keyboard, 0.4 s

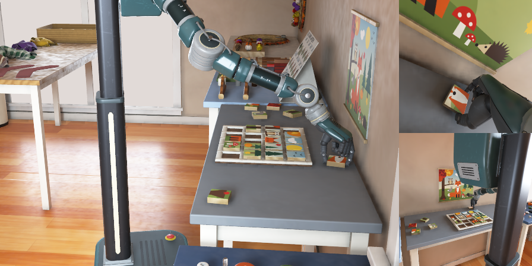R 413 571 1490, 0 100 1, 93 1 -37, 32, tips 15 14 124, 15 78 125, 7 44 66, -10 40 59, -21 39 54. Base. Camera 589, 0 31 95, 100 0 0

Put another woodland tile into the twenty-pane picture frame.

> a2 r25 w2 e1 x15 middle 0 1 -3 ring 0 2 -1 little 0 1 -1
